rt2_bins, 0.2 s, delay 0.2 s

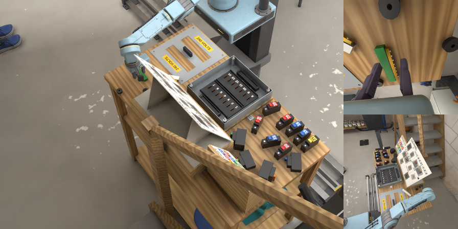R 750 201 40, 1 1 -100, 100 1 1, 39. Base. Camera 1259 1343 1613, -27 -46 -84, -80 59 -6

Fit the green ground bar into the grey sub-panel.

0 128 128 127 128 128 128 118 128 128 128
